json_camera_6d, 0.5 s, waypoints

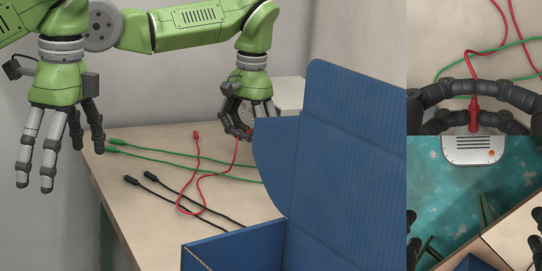R -197 36 955, -5 93 35, 33 -32 89, 126, tips 18 -74 147, 18 74 147, -18 74 147, -18 -74 147. L 86 6 1373, -5 93 36, -78 -26 57, 0, tips 18 6 129, 18 -5 130, -18 -11 129, -18 11 129. Base. Camera 571, 5 -93 -36
{"right": {"position": [-0.197, 0.036, 0.955], "rotation": [-0.942, -0.165, 0.292, 0.331, -0.317, 0.889], "gripper": 0.126, "thumb": [0.018, -0.074, 0.147], "index": [0.018, 0.074, 0.147], "middle": [-0.018, 0.074, 0.147], "ring": [-0.018, -0.074, 0.147]}, "left": {"position": [0.086, 0.006, 1.373], "rotation": [-0.629, 0.252, -0.736, -0.776, -0.262, 0.574], "gripper": 0.000, "thumb": [0.018, 0.006, 0.129], "index": [0.018, -0.005, 0.130], "middle": [-0.018, -0.011, 0.129], "ring": [-0.018, 0.011, 0.129]}, "base": [0.000, 0.000, 0.000]}

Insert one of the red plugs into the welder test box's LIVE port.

{"right": {"position": [-0.197, 0.036, 0.954], "rotation": [-0.942, -0.164, 0.292, 0.331, -0.319, 0.888], "gripper": 0.126, "thumb": [0.018, -0.074, 0.147], "index": [0.018, 0.074, 0.147], "middle": [-0.018, 0.074, 0.147], "ring": [-0.018, -0.074, 0.147]}, "left": {"position": [0.116, 0.066, 1.265], "rotation": [-0.862, 0.144, -0.485, -0.504, -0.331, 0.798], "gripper": 0.001, "thumb": [0.018, -0.012, 0.115], "index": [0.018, 0.022, 0.106], "middle": [-0.018, 0.015, 0.110], "ring": [-0.018, -0.015, 0.110]}, "base": [0.000, 0.000, 0.000]}
